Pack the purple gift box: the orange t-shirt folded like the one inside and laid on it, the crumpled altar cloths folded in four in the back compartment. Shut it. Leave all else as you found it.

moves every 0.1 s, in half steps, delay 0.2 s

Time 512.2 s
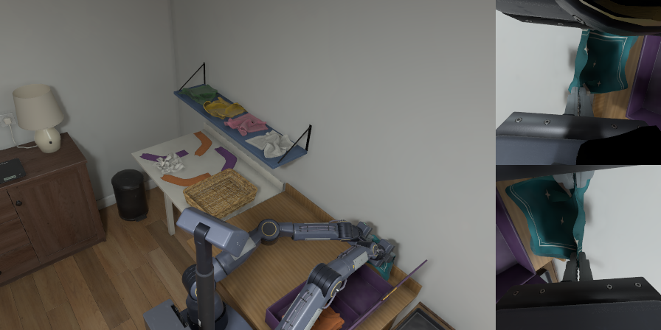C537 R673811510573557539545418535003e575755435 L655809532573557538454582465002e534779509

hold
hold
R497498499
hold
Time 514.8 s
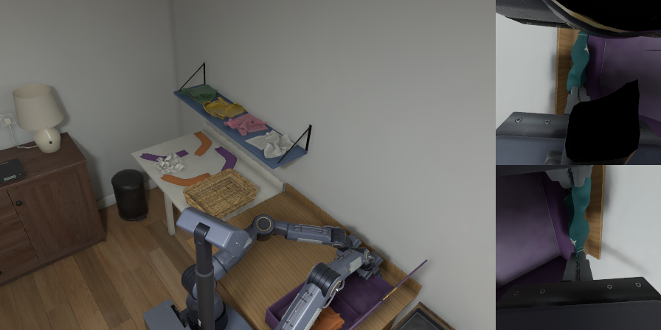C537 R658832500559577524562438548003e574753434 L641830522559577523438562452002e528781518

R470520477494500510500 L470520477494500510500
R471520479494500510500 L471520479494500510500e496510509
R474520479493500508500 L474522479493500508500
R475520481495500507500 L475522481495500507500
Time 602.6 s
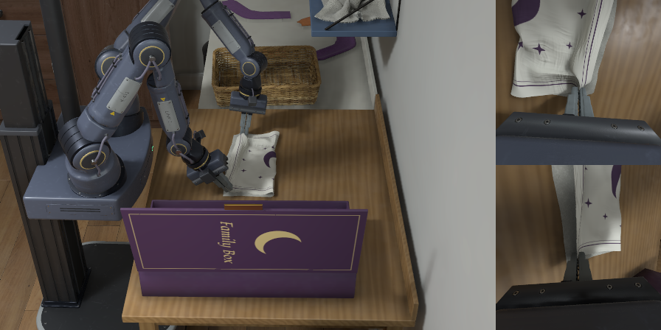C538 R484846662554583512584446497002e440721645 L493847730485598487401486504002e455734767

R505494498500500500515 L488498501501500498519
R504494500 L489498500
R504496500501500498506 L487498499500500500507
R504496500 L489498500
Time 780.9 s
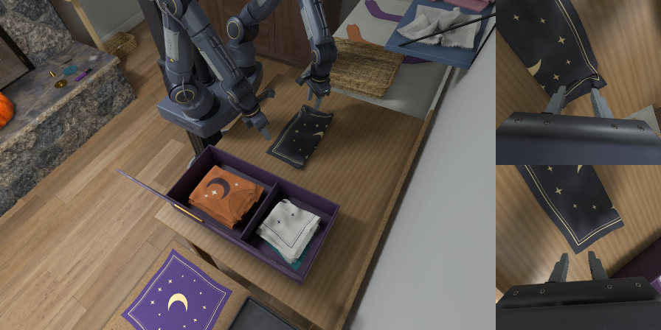C555 R496714430530595493539481410045e444591455 L545716468492600503467494594045e533612528

R497492504515532510500e518504528 L503496461496534497500
R497492504515532510500e517504522 L501496464496534499500
R495494505513532508500e517504522 L499498466496532499500
R497496504509530505503 L498500470496528499500
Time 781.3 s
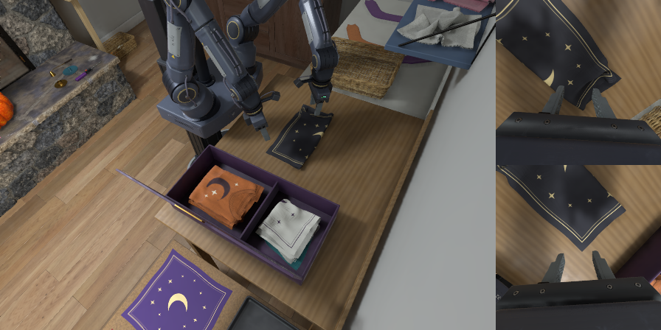C555 R495712431523597499517495402049e447592462 L546715459494600502492497600050e534615523

R497496506507528505500 L498500470498526498500
R497496504507528505500 L500504472498524498500
R499496506504526503500 L500504472498522498500
R499496506504526503503 L499504474498522498500
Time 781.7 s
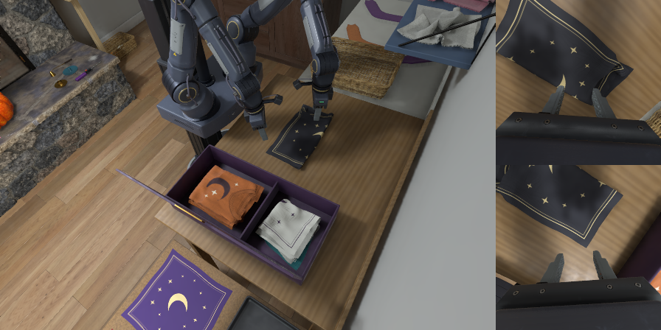C555 R495712432518598500496501400052e449593467 L546716453495600502512499599050e536618519

R497498508505524505500 L497506476499522496500
R499498508505524505500e518510530 L497508476499522496500
R499498508503524504500 L497508476498520498500
R499496508503524504500 L499510478498520498500
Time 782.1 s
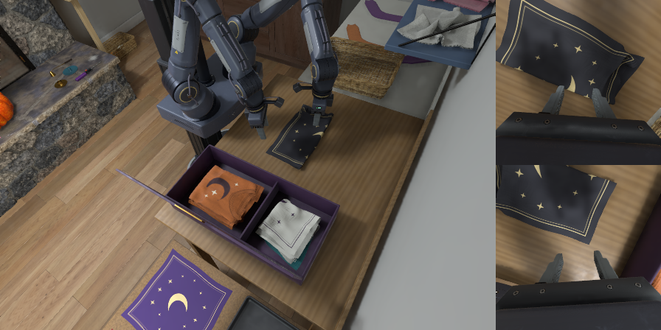C555 R495711433515599500478504402055e452594472 L545717447497600502527499596050e536621515

R499498508504522503500 L497510480498518498500
R501498508504520503503 L495508480500518498500
R501498506503520504500 L496508482500518498500
R501498508503518504504 L498508484498518498500
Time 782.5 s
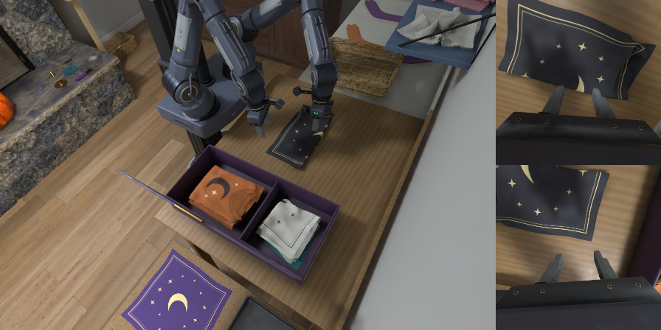C555 R495711435513599501462505408055e454596477 L545719443498600501540500592050e537624511

R499498508502518502500 L496510484498516498500
R499498506504516501500 L496508486500514498500
R499500506504514501500 L496508486500512500500
R501500504502514502500 L496506488498510500500
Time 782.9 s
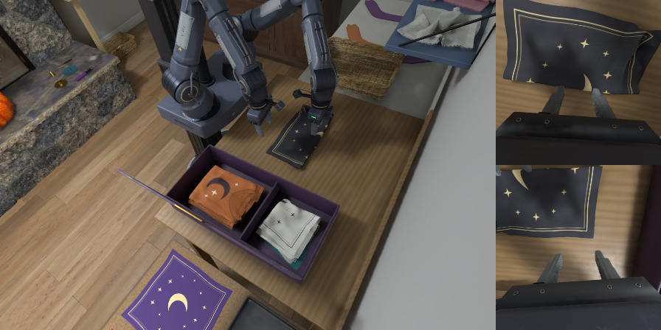C555 R495711436511599501450507413059e455597480 L545721439500600501551500586050e537627509

R501498504500508502500 L497504494
L498500498500504498500
hold
R498500500 L498498500500500500500
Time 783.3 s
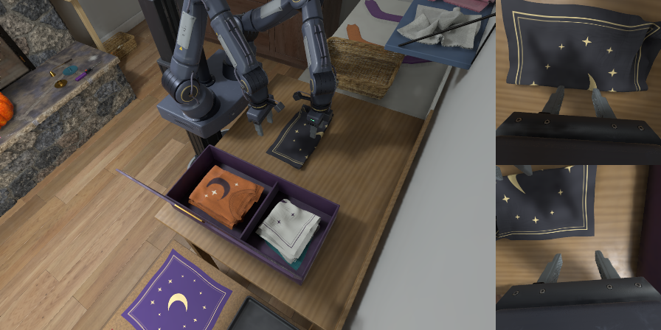C555 R496711437510600502445507417059e456598481 L544722438500600500555500583050e537628507

hold
hold
L498504502
L498512502500502500500
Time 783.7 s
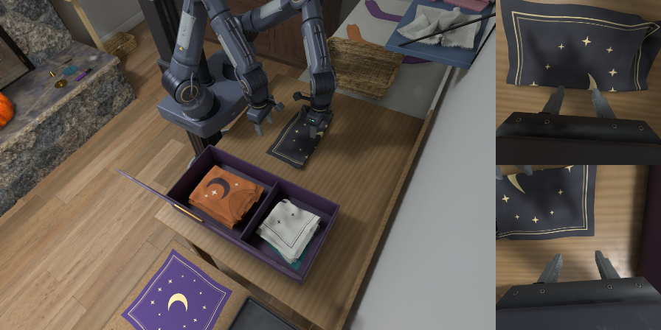C555 R496711437510600502445507417059e456598481 L544722438500600500555500583050e537628507

L500518502
L500518500500502500500
L500520500
L498522500500502500500
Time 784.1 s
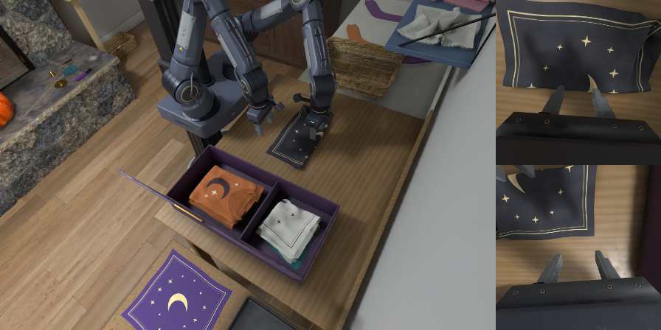C555 R496711437510600502445507417059e456598481 L545726438499600500556500583050e538630506

L498522500500504500500
L500522500
L500520500500502498500
L498520500500502498500
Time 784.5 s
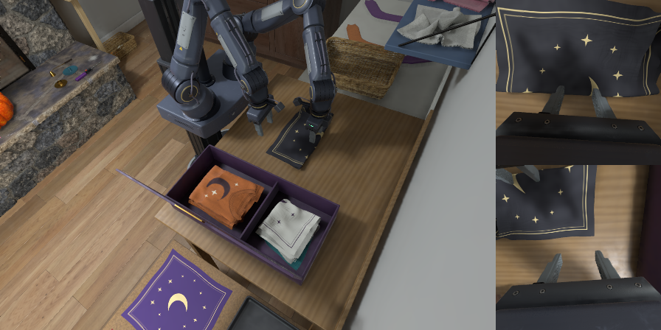C555 R496711437510600502445507417059e456598481 L545731438499600500558500581050e539633505

L498518500
L500514500500502500500
hold
hold
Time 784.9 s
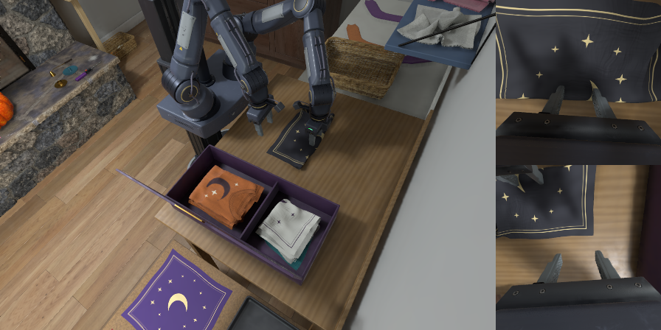C555 R496711437510600502445507417059e456598481 L545735437500600500559500581050e539635504

hold
L498500500
L498502500
L498506502
L498506502
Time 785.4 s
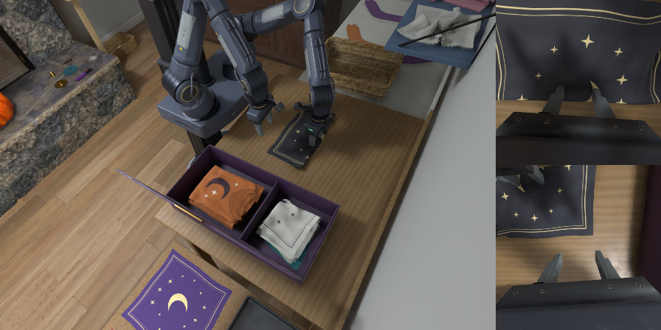C555 R496711437510600502445507417059e456598481 L545735437500600500559500581050e539635504

L498506502500500500493
hold
L498506502500500500493
hold
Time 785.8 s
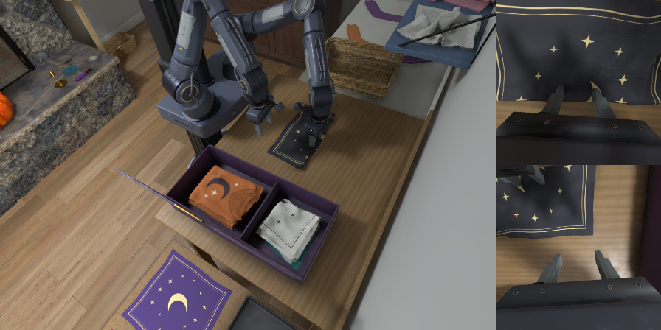C555 R496711437510600502445507417059e456598481 L545736437500600500559500581046e539635504

hold
hold
L498504502500500500492
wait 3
L498506502
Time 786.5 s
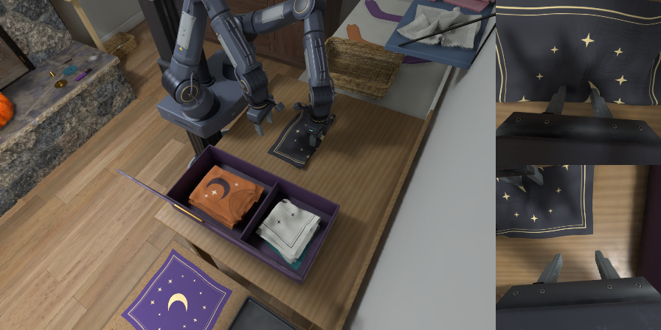C555 R496711437510600502445507417059e457598481 L545736437500600500559500581036e539635504

hold
L498504502500500500492
hold
hold
L498506502
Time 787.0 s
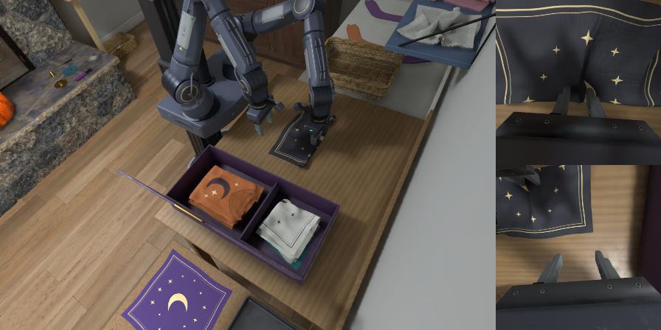C555 R496711437510600502445507417059e456598481 L545736437500600500559500581028e539635504

L498506502500500502493
hold
L496504501
hold
L496506503500500500492
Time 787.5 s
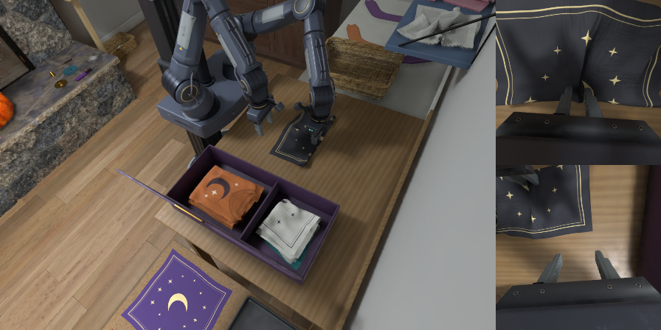C555 R496711437510600502445507417059e456598481 L545736437500600500559500581021e539635504

hold
hold
L498504502
L496504503500500500494
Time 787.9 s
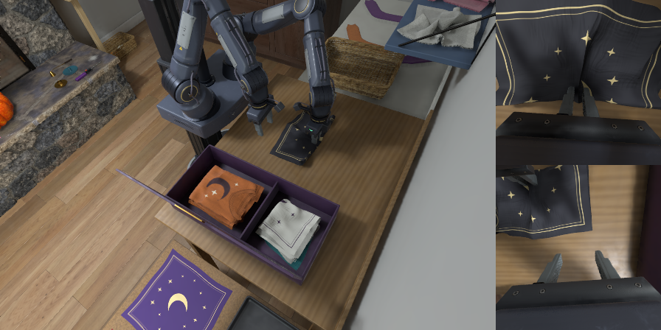C555 R496711437510600502445507417059e456598481 L545736437500600500559500581014e539635504

hold
hold
hold
L498506502500500500495
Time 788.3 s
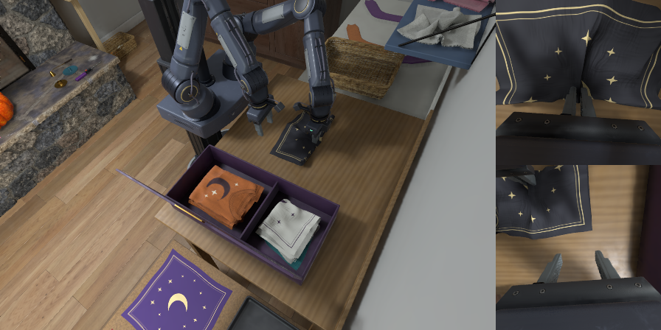C555 R496711437510600502445507417059e456598481 L545736437500600500559500581007e539635504

hold
hold
L496504503
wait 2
L498506502
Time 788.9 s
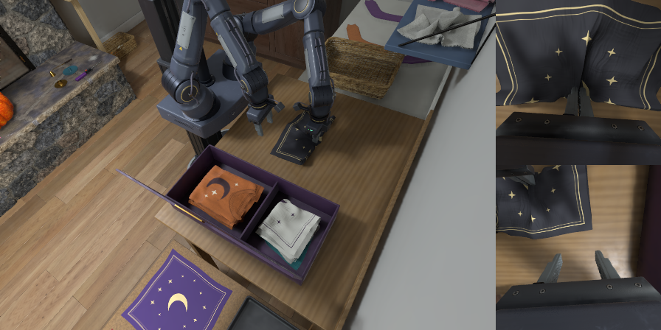C555 R496711437510600502445507417059e456598481 L545736437500600499559500581002e539635504

hold
hold
L498504502
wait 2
R507500507 L496502503502500502500
R516500516500502502500e515512520 L496500503
R525502521 L498496500
R527504521498502502500 L498494500500500502500
R529506522498502502500 L498492500
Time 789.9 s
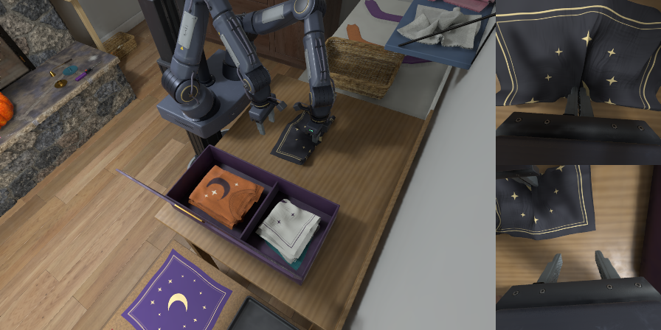C555 R499711439509600502444506417059e459600484 L545736437499600500559500581002e539635504

R530508526499502504500 L498490502502500502500
R532510528 L498488502503500504500
R534512526498502502500 L498488500
R534514526498502502500 L498490500502500502500
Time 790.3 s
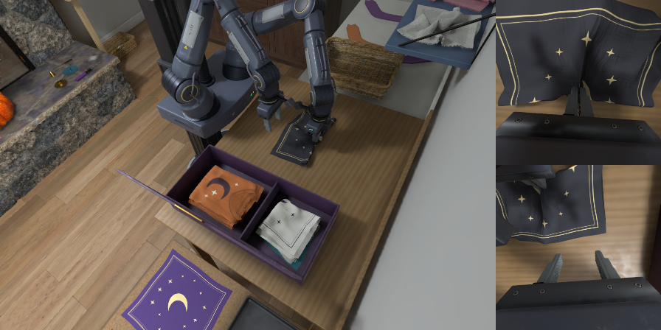C555 R506713444506600500443504418059e463604489 L545734437498600501559500581002e539635504

R534516526499502504500e530530524 L498488500502502502500
R531518522501502504500e531530518 L498488500
R531520520e530530514 L500488502502500502500
R529524520500502502500e527528508 L498490500503500504500
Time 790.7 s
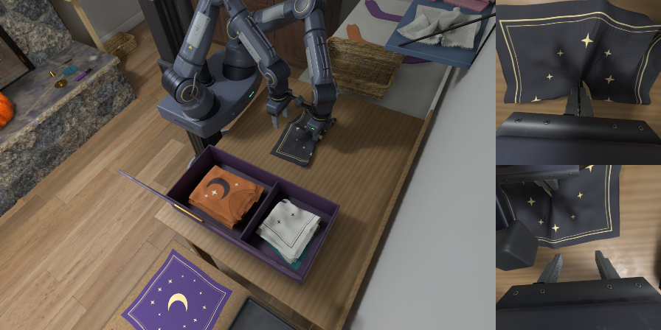C555 R513717449503600499442501419059e468609494 L545732437496600503560500580002e539635504

R527524519500502502500e527528506 L496490501
R524524515500502502500 L498490500500500502500
R520524513500500502500 L498490500502500502500
R518524512500500502500 L498492500
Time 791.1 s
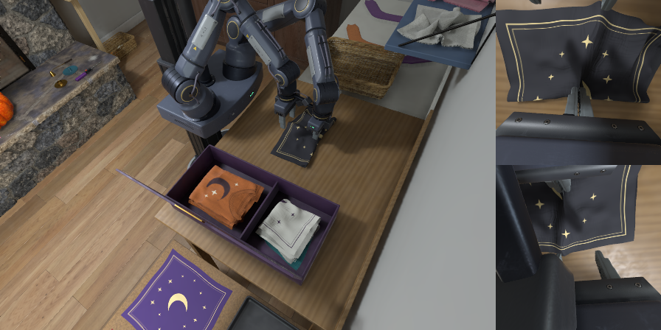C555 R519722453501600500441501419059e473615496 L545730437494600504560500580002e540635504

R513520510 L498494500
hold
R500502502
hold
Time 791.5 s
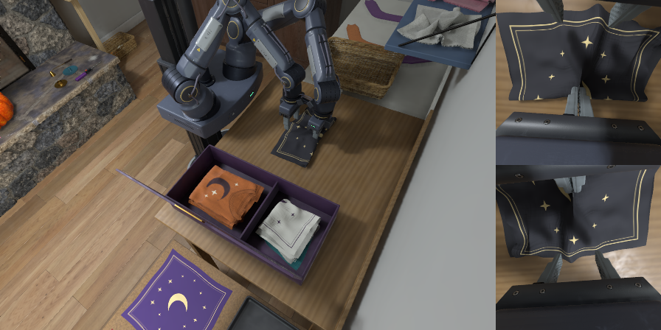C555 R522726455500600500441500419059e477618496 L545729437494600505560500580002e539635504

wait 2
L500502500
L502504498
L504508497
L506508497
L507508495498498500500
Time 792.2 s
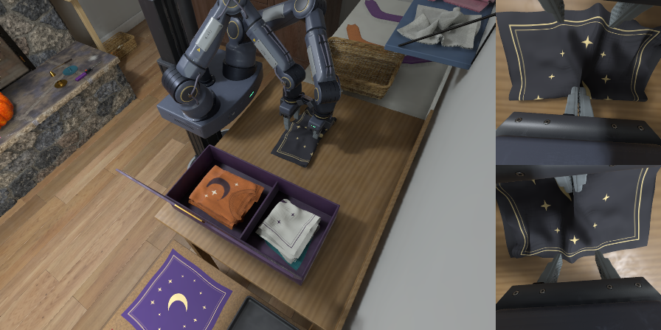C555 R522726455500600500441500419059e477618496 L545729437493600505560500580002e540636504

L507506495
L507506493
L509504493497500496500
L509502493497500494500
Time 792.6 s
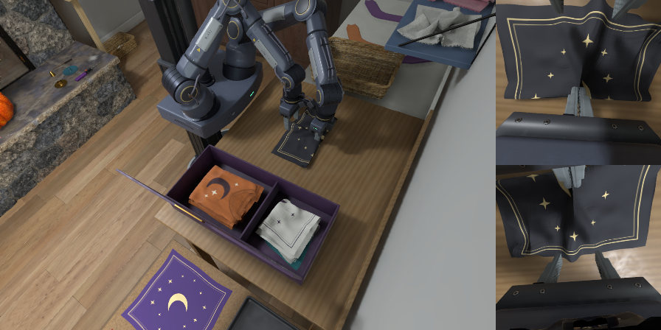C555 R522726455500600500441500419059e477618496 L547731436493600504559501581002e540638503

L509502493497500494500
L511502490497500496500
L511502490497500496500
L509500493497500496500
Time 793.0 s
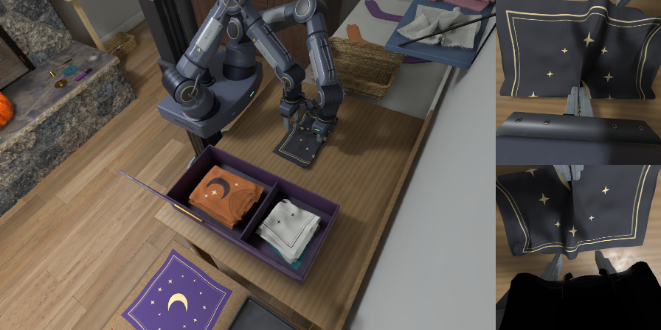C555 R522726455500600500441500419059e477618496 L549732434496600502559500581002e540638502

L509498493497500496500
L507498493497500496500
L507500493
hold
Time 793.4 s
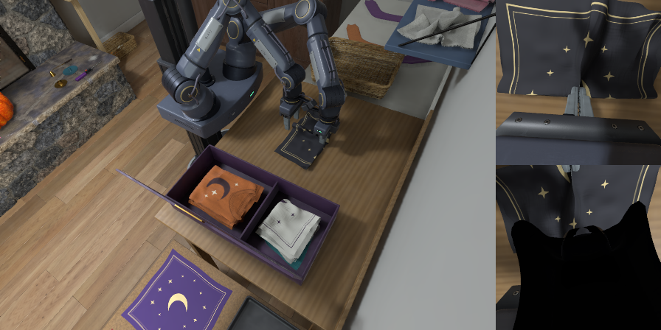C555 R522726455500600500441500419059e477618496 L552732433498600501559500581002e540639501

hold
hold
R504498497500502500500
R511500494 L498498500500502500500
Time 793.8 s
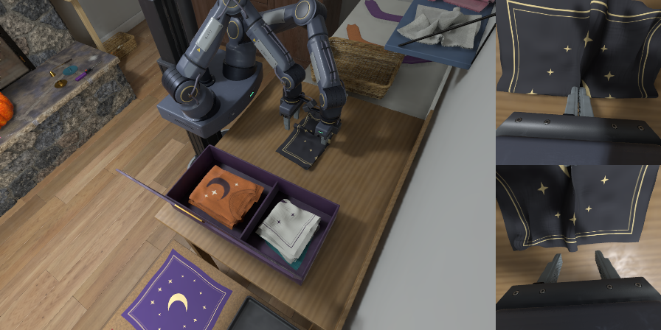C555 R522726455500600500441500419059e477618496 L552733432499600500559500581002e540639501

R517500490500502500500
R517502490500502500500 L498498500502502502500
R517502490500504500500 L498496500503502504500
R517504492502504500497 L498496500503504504500
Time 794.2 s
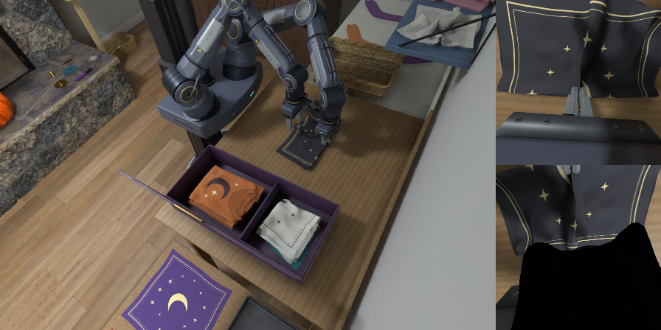C555 R526726453500600500439500420059e479620495 L552733432499600501560500580002e540640501

R517506492502504500500 L498496502
R515508492500504500500 L498496500503502504500
R513508492 L498494500503502504500
R509508495500502500500 L498496500503504504500
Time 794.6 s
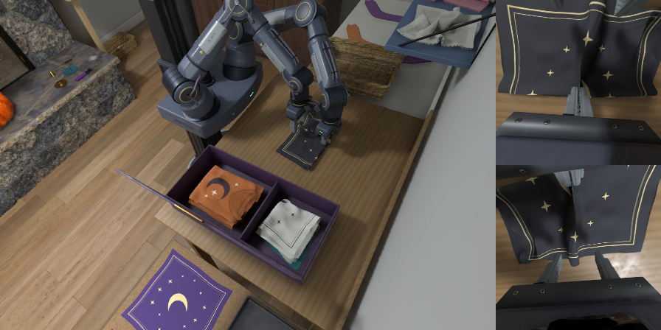C555 R529728451500600500437500422056e482622492 L552732432496600502562500579002e540641500

R508512497 L498494500
R506516497 L498494500502502502500
R504518497e514518500 L498494500500502502500
R502518498 L498496500500502502500
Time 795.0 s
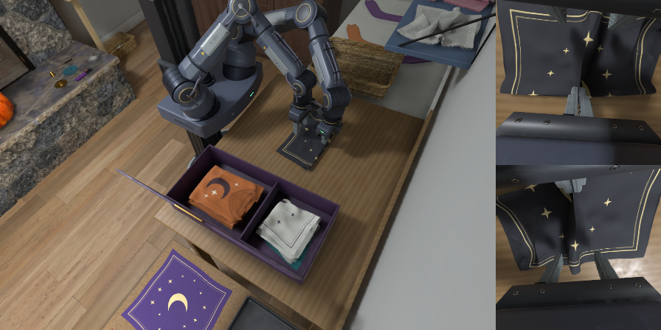C555 R531731450500600501436500423056e484625491 L552731432494600504563501578002e540642500

R500518498 L498494502
R500516500 L498494502
hold
hold
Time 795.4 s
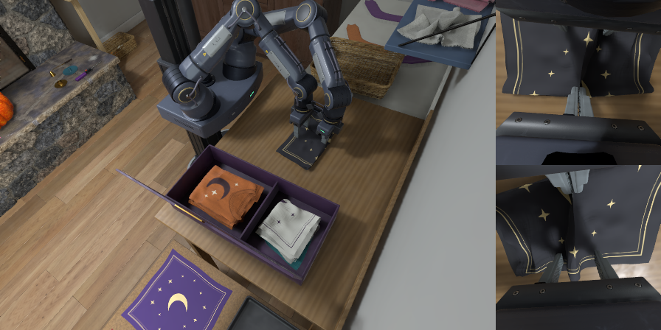C555 R532735449500600501436500423056e487628491 L552730432493600504564501577002e540641500

R498498500 L498498500
hold
R498500500
R498502500
R498504500
R498506500
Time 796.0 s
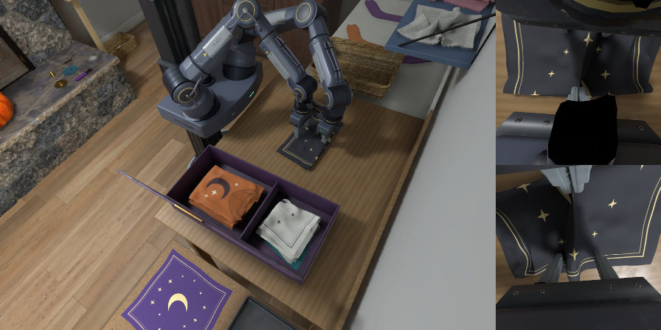C555 R532735450500600501436500423056e487628491 L552730432493600504564501577002e540641500

R498506500500500500493
R498508500
hold
R498506500500500500504
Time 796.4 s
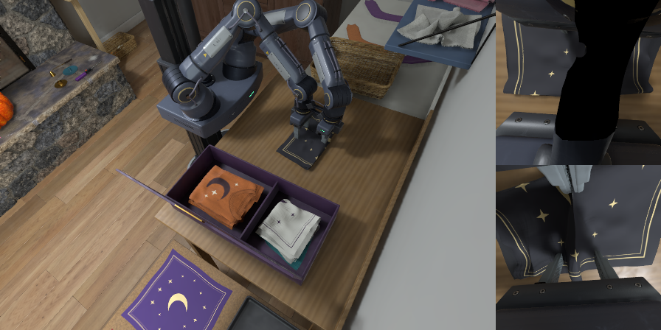C555 R532736450500600500436500423056e487628491 L552730432493600504564501577002e540641500

hold
hold
R496504501500500500494
hold
hold
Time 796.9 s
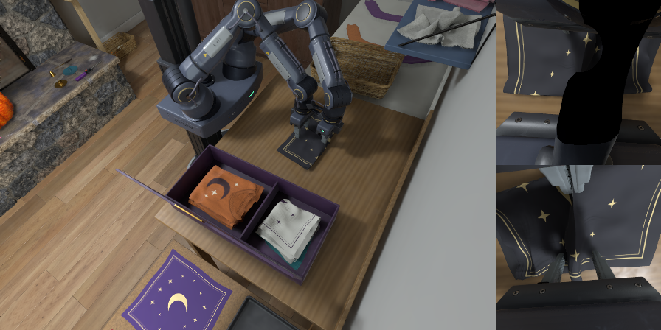C555 R532736450500600500436500423050e487628491 L552730432493600504564501577002e540642500

R498506500
R498506500500500500493
hold
hold
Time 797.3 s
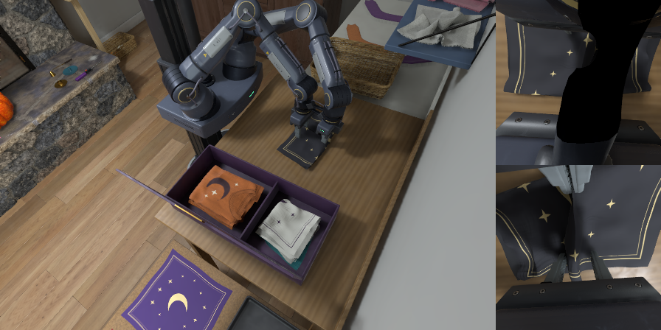C555 R532736450500600500436500423037e487628491 L552730432493600504564501577002e540641500

hold
R496504501500500500494
hold
R496506501500500500493
hold
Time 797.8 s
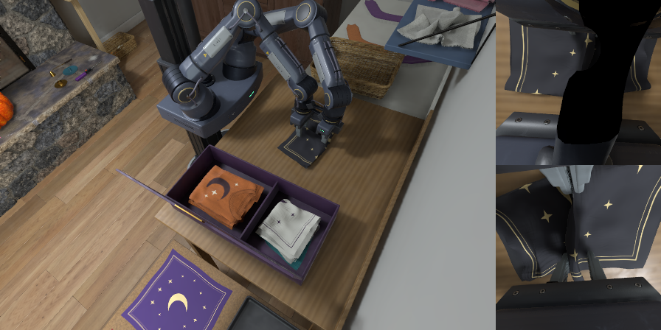C555 R532736450500600500436500423031e487628491 L552730432493600504564501577002e540641500

hold
hold
R496506501500500500494
hold
R496504501500500500493
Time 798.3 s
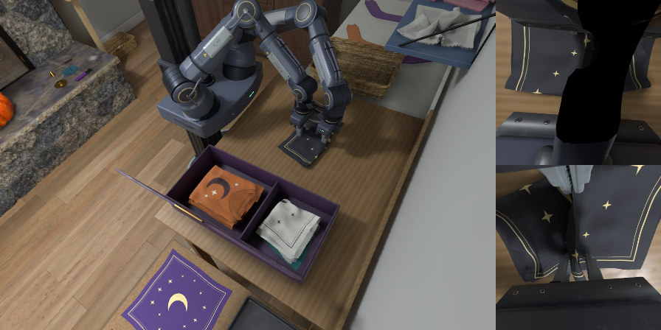C555 R532736449500600500436500423019e487628491 L552730432493600504564501577002e540641500

hold
R496506501500500500495
hold
R498506500500500500495
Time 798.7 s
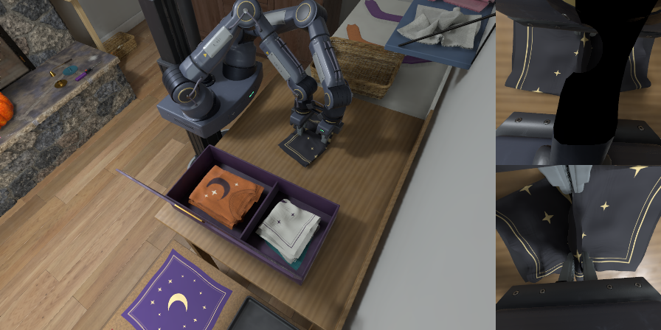C555 R532736449500600500436500423006e487628491 L552730432493600504564501577002e540641500

hold
R496506501
hold
hold
R496504501
hold
R496506501
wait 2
Le506510501
Le513518506
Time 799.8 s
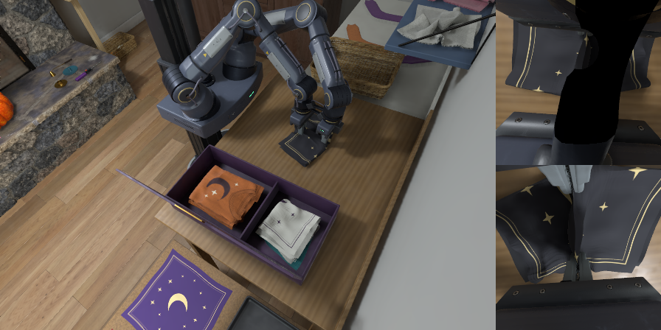C555 R532736450500600500436500423003e487628491 L552730432493600504564501577002e540641500

Le520526511
Le522532511
L498498500e520530511
R496498501 L498492500e511516505
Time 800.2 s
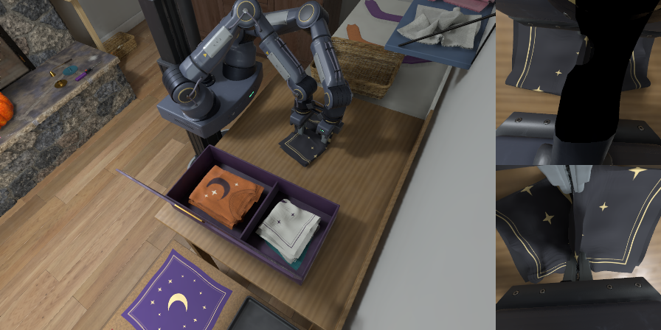C555 R532736450500600500436500423003e487628491 L552730432493600504564501577002e544646502

R496490501 L498484500e500498500
R498480500 L498476500
R498472500 L498472500
R498470500 L498470500
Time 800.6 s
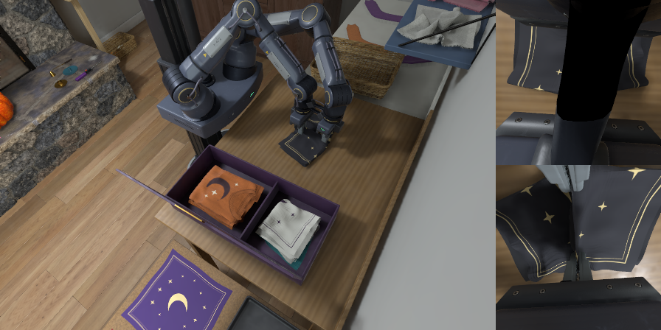C555 R532734450500600500436500423003e486627491 L552728432493600504564501577002e545646504

R498468500 L498468500502500502500
R498466500 L498466500
R498464500 L498464498
R498462500 L498462500
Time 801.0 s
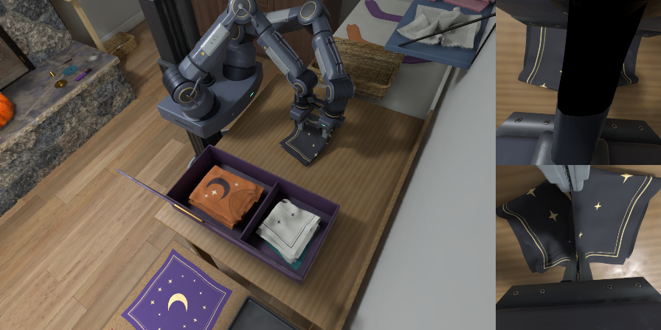C555 R532727450500600500436500423003e483623492 L552721432492600505564501577002e544643504

R498460500 L498460500
R498460500e489488506 L498458500
R498458500 L498458498
R498458500 L496458499
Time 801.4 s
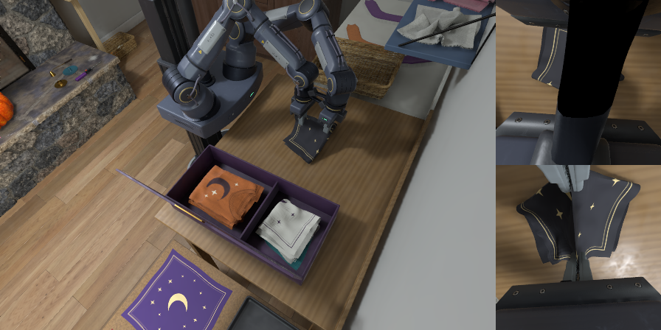C555 R532719450500600500436500423003e480620492 L552713432492600505564501577002e542640505

R496460499 L496460499
R496458499 L498458498
R498458498 L498458498
R498458498 L496460499
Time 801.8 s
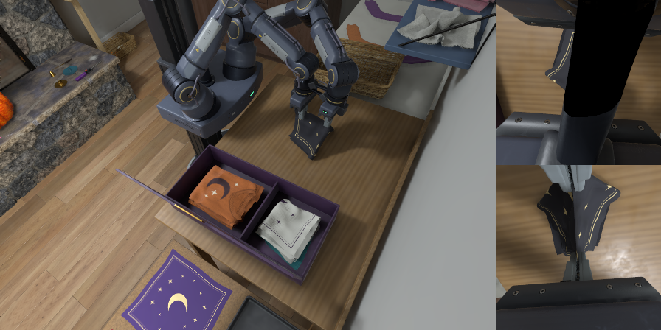C555 R532711449500600500436500423003e477616492 L552704431492600505564501577002e541636505

R496460497 L496460499
R496462499e490492501 L498460498
R496464499 L498462498
R496464499 L496464499
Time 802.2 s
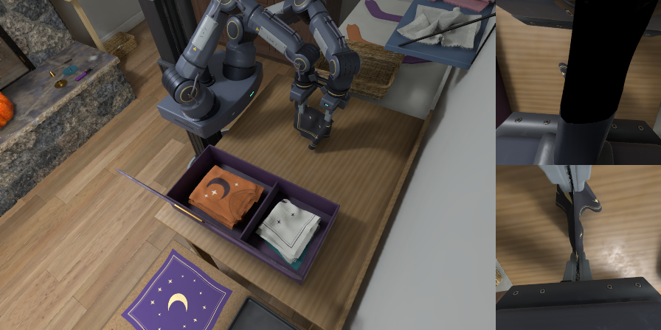C555 R531702449500600500436500423003e473613492 L552696431492600505564501577002e539633504

R496466499 L496468499
R498470498 L496470499
R496472497 L496472499
R496474497 L496474499
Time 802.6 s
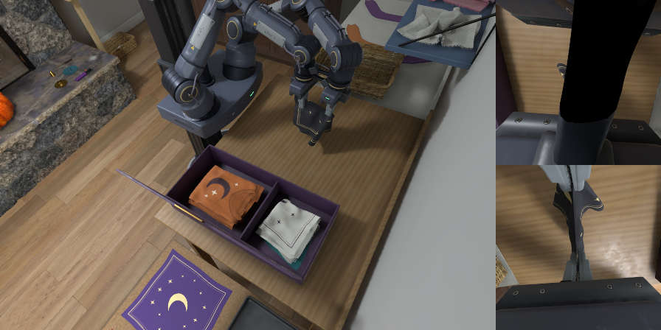C555 R531696448500600500436500423003e471611492 L552690431492600505564501577002e537631504

R498478498 L496478499
R498486500 L498486498
hold
hold
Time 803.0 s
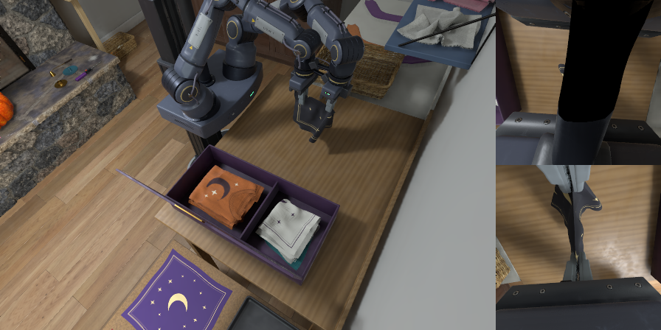C555 R531691448500600500436500423003e469609491 L551685430492600505564501577002e536630503

L498498502
hold
hold
hold
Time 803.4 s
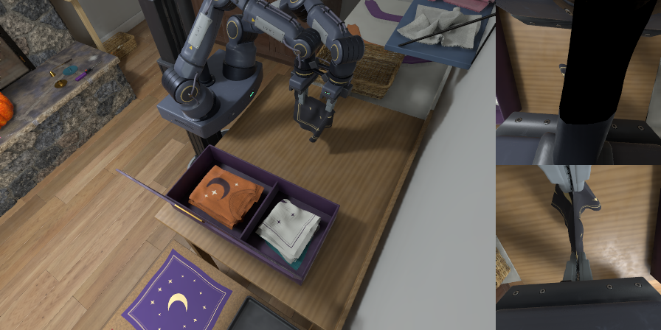C555 R531691448500600500436500423003e469609491 L551685430492600505564501577002e536630503

hold
hold
hold
hold
